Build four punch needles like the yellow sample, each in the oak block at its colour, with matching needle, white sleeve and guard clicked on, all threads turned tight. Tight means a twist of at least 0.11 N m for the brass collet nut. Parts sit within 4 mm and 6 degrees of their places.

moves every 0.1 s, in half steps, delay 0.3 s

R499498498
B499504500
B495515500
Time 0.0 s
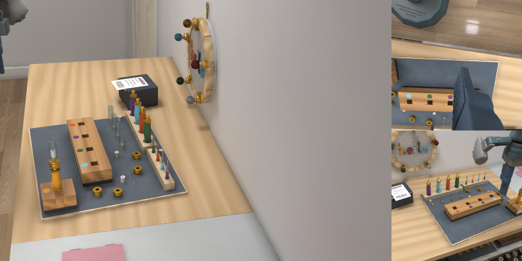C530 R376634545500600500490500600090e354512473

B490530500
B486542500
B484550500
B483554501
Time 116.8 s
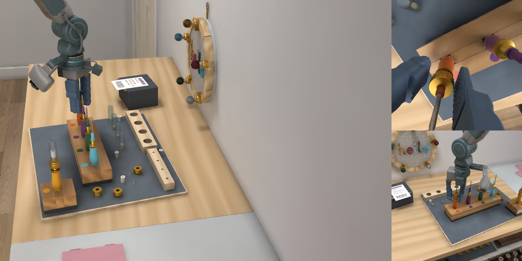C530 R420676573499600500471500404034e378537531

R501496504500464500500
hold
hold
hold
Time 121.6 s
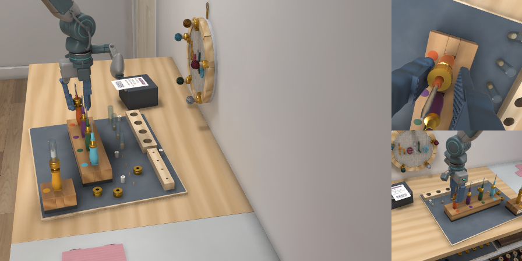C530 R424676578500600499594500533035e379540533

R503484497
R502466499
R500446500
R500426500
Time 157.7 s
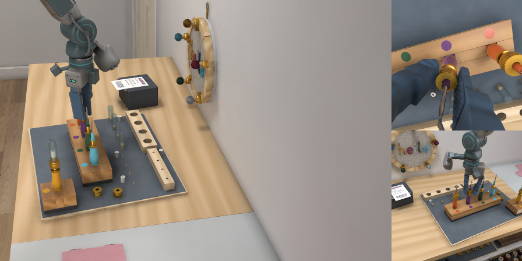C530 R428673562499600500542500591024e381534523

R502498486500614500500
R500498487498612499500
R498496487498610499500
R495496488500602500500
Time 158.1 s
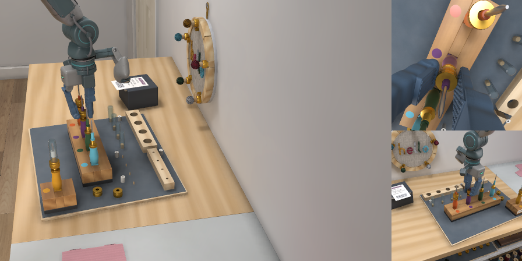C530 R430673560499600500596500529024e382534522

R496498491500578500500
R496498493500550500500
R497498495500526500500
hold
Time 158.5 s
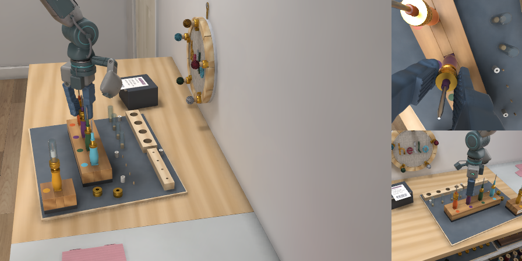C530 R430673558500600500592500460024e382534521

hold
R499496498498498499510
hold
hold
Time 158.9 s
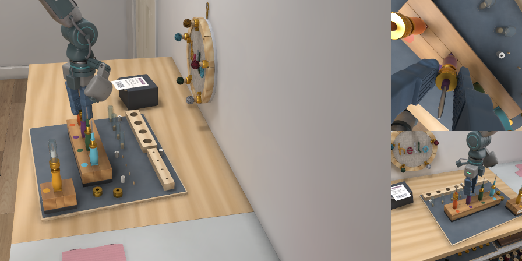C530 R429673557499600500579501439024e382533521

hold
R498498499501498498500
R502498499501482498500
R507500498500462500500
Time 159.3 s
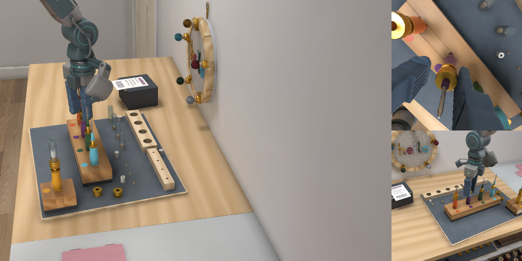C530 R429673557499600499580500440034e382533521

R508504502500432500500
R504508509500406500500
R500510515500394500500
R496510513500390500500
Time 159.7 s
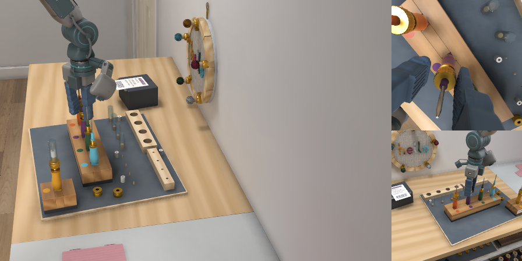C530 R430673557500600499587500451034e382534521

R494508513500390500500
R491502510502390501500
R489498509502390501500
R486496506502390499500
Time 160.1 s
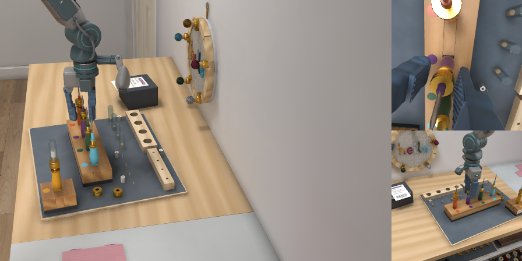C530 R431676560500600499594501535034e384537524

R484498504501390498500
R483498501500390500500
R484496499500390500500
R485496496500390500500
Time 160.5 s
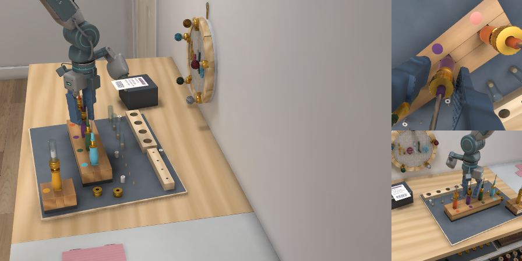C530 R429676562500600500548500588034e383536525

R486498492500388500500
R486498490499390502500
R489498488499390502500
R490498485500390500500
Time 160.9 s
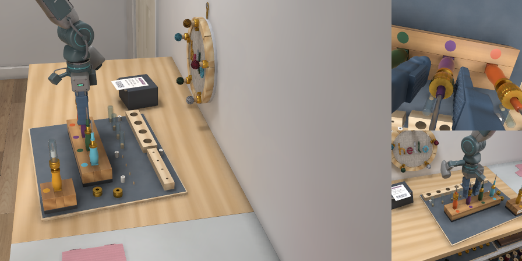C530 R425676562500600500458500591034e381535525

R492496483500390500500
R497496482500390500500
R499498483500390500500
R501498484500390500500
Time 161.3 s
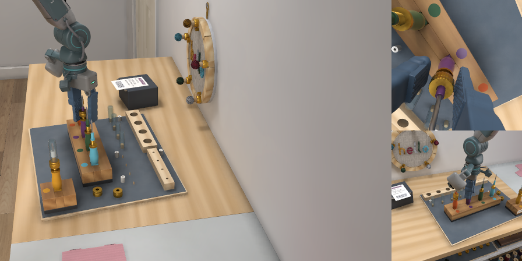C530 R423676560500600500405500530034e380534524

R504496485498390499500
R508498486498390499500
R512498489500388500500
R511498491500390500500
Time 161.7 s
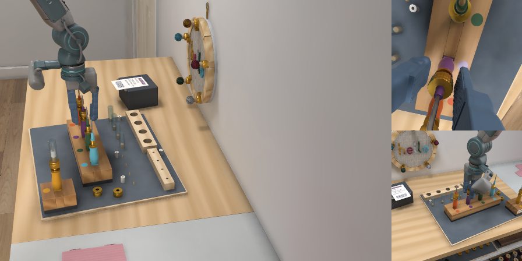C530 R424676557500600501413500450034e381533522

R512496493498394499500
R511498497498400499500
R508498502500424500500
R503496505501452498500
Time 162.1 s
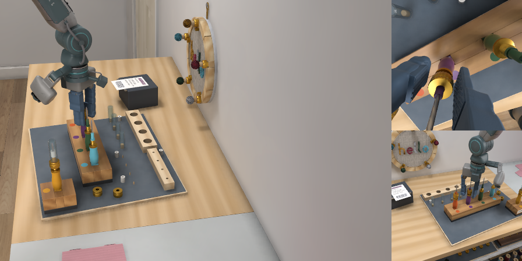C530 R426676555499600500468500405034e382534521

R499496502501478498500
hold
R499498498500500500500
hold
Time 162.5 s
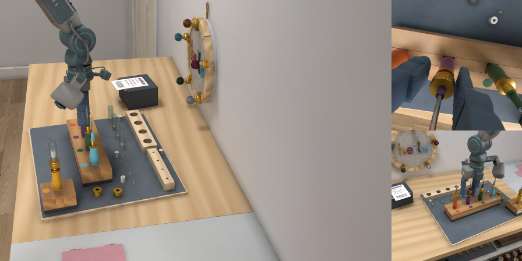C530 R428676556500600500527500404034e383534522

R499498498500500500467
hold
hold
hold
R499496498500504500500
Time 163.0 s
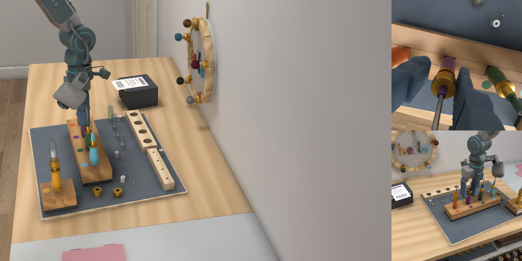C530 R428676556500600499528500404028e383535522

R497496497500518500500
R495498494500538500500
R491498495498568499500
R489498495496596499500
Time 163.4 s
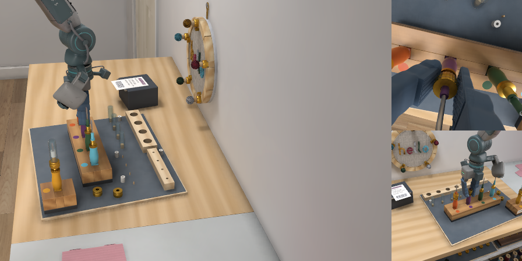C530 R428676556499600500526500403021e383534522

R488498499496608499500
R489498501498612501500
R489498501498612501500
R491500504498612501500
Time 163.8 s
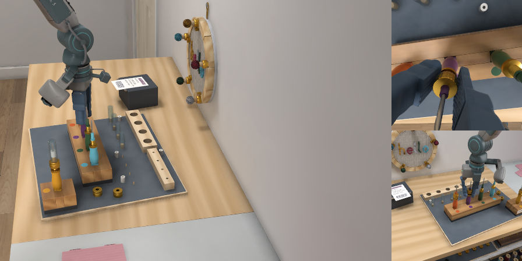C530 R426676556500600501481501402021e382534522

R493500504499614502500
R494500505499614504500
R496500505499612504500
R496500505499612502500
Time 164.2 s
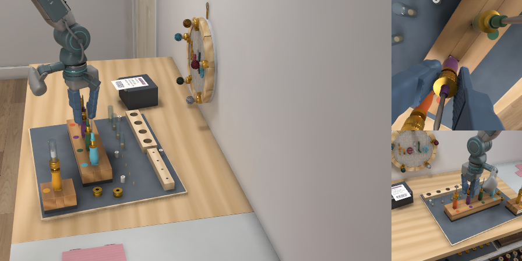C530 R425676558501600501410501456021e381534523

R498500506501614502500
R500500506501614502500
R503500505501614502500
R503500503501612502500
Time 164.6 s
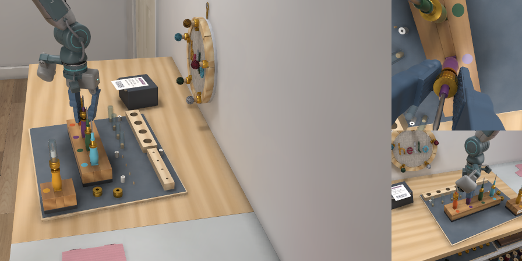C530 R425676560501600500407501536021e380534524

R506500502503612503500
R506500500504614501500
R507500498504614501500
R507500496504614501500
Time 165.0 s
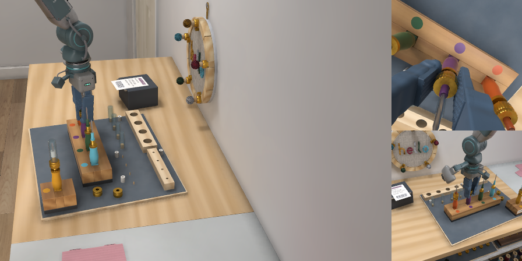C530 R426676561501600499453501589021e381535525

R507500496502614501500
R506500493502614499500
R503500488502612499500
R498500491501604498500
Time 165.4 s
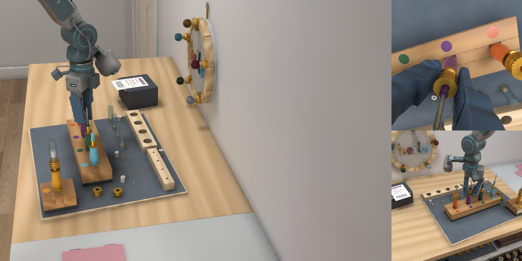C530 R428676561500600499533501594021e382536525

R497500495500580500500
R496500499500554500500
R495500503501530498500
R496500505
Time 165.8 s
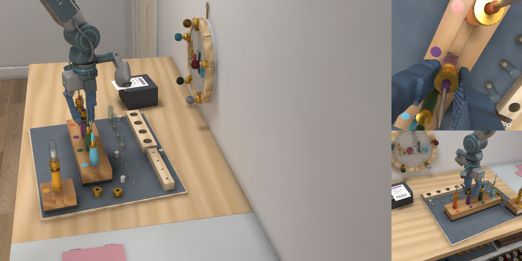C530 R430676559500600500590500544022e383536524

R498500506502504499500
hold
hold
R498500506502502499513
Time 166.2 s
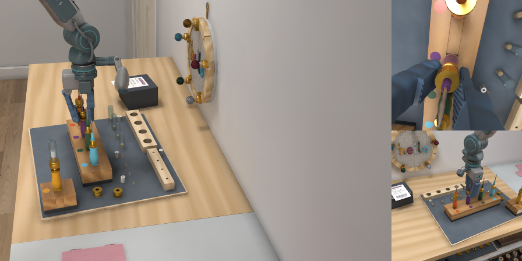C530 R430676558499600499598501521021e383536523

hold
hold
hold
hold
hold
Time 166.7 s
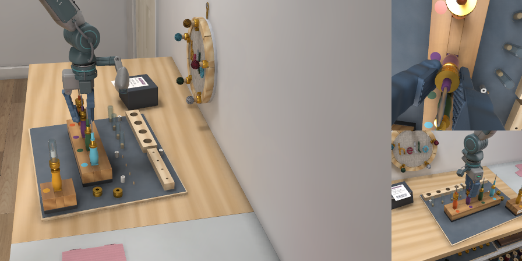C530 R430676559499600499598501521023e384536523

R499494498
R503486497
R504476499
R502456499
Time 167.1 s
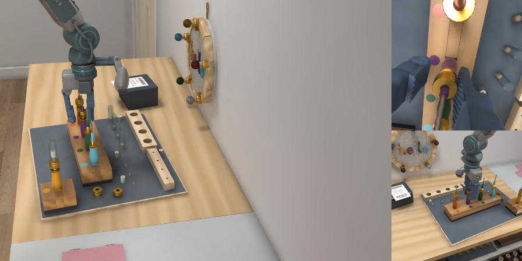C530 R430676560500600500598500521034e383536524

R499436498
R499416498
R499408498
R502416494
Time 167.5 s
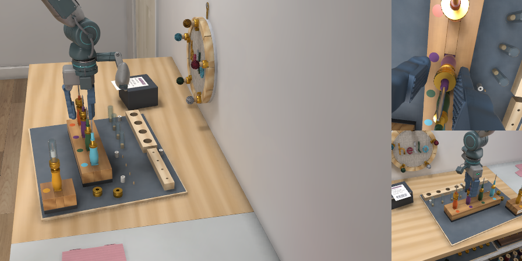C530 R431672559500600500598500520034e382534522

R506430485
R518448468500496500500
R528462446500490500500
R539478424498484499500
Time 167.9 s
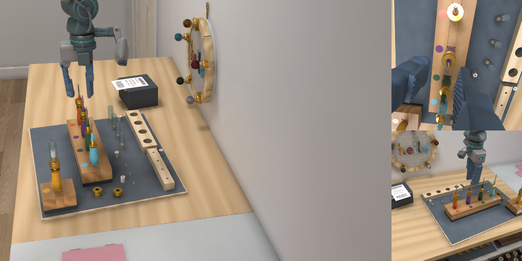C530 R431652559500600500598500520034e373524514

R547492412498478499500
R550506408500472500500
R549514410500468500500
R548522414498466499500
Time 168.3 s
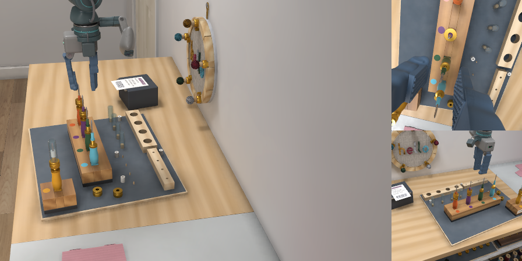C530 R437645549500600500596500527034e373522508

R545532417498464499500
R541548423499462498500
R537560430501464498500
R530572440500464500500
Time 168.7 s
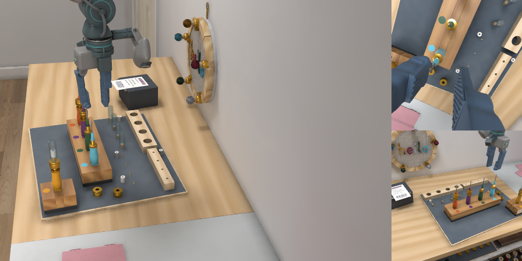C530 R449649527499600500586501552034e382525500

R525582451498466499500
R519590464499470498500
R514590475499476498500
R508582481501482498500
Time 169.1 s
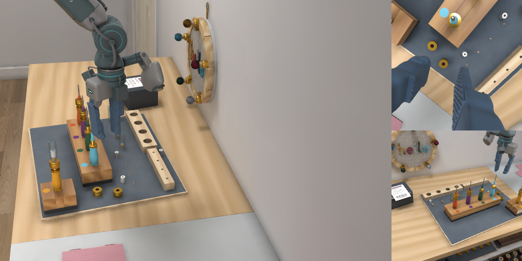C530 R457664513499600501568500573034e393533496

R503572488501488498500
R500558494501492498500
R499544498
R498530499
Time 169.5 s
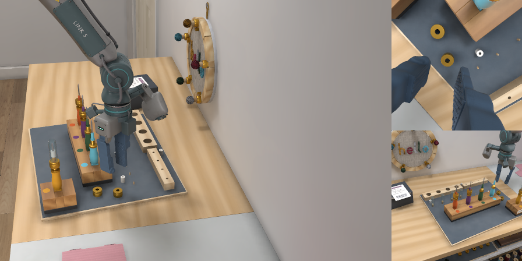C530 R460683508499600500555500583034e404543496

R498518499
hold
hold
hold
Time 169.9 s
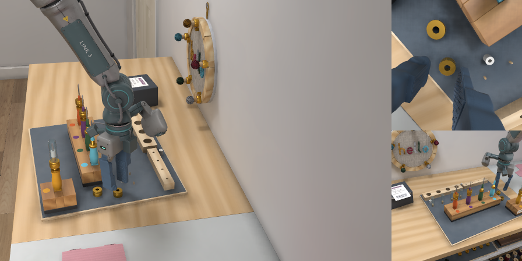C530 R460692507500600500553500585034e408548496

R498498499
hold
R498498501
hold
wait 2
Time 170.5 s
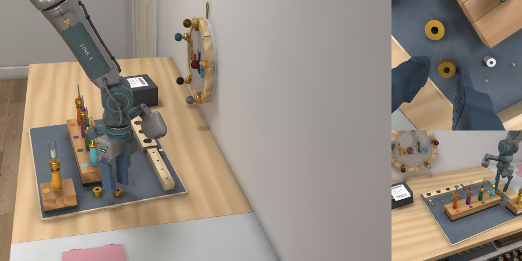C530 R460693507500600500553500585034e408549497

R500502500
R500508500
R498516499
R498520499
R498522499
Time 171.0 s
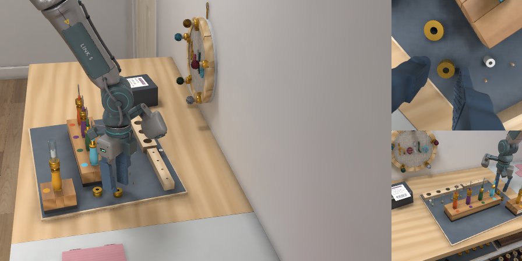C530 R460694508500600500553500585034e408549497

R497520497
R497512497
R497506497
R497502497
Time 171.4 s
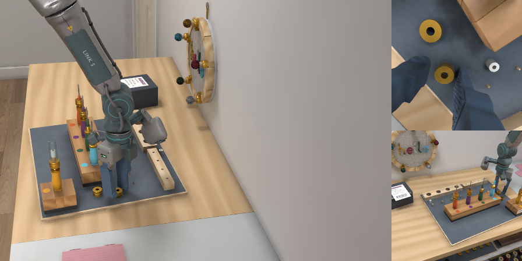C530 R460698508500600500553500585034e411553497

hold
hold
R499500498498498501466
hold
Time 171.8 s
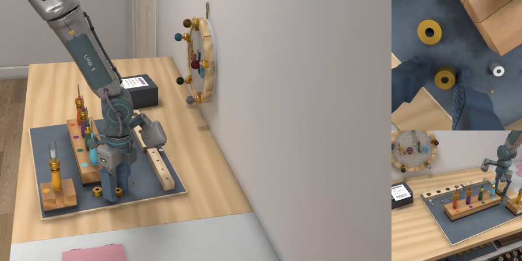C530 R460700507500600501553499585034e411553497

R498500499500500500500
hold
R498498499
R498490499
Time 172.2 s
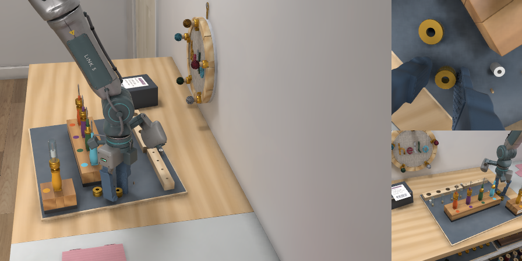C530 R460700507499600500553501585025e411554497

R498478499
R496458499500496500500
R496438499500490500500
R498422501500476500500
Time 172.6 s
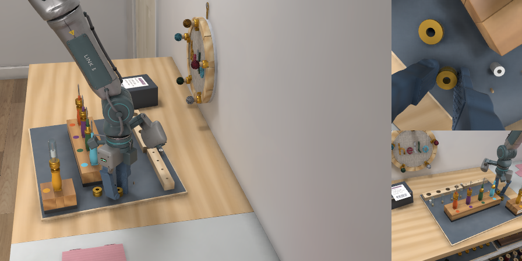C530 R460699507500600500553500585024e410552497

R494416505500460500500
R491416508500446500500
R489420509500436500500
R486428513499430502500
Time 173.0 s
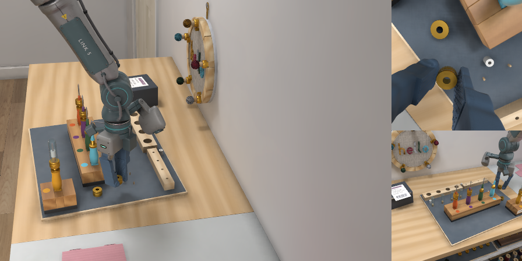C530 R459688507500600500545500589024e405545496

R483432516499426502500
R482436518499424502500
R479440521500422500500
R476446526500420500500
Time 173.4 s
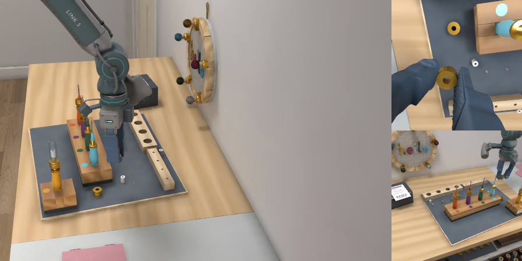C530 R457669510500600500493500600024e393533496

R470450531500420500500
R465456535499422502500
R462462539499422502500
R458470544499424502500
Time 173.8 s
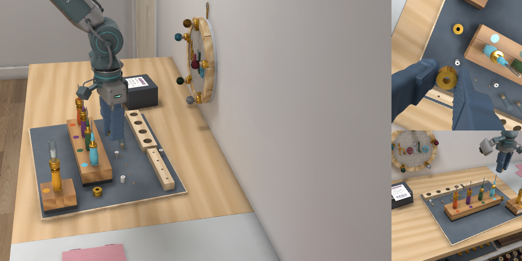C530 R453657515501600500438500579024e384526496

R455476547500426500500
R452482551502432501500
R451484552501440502500
R454490549499454502500
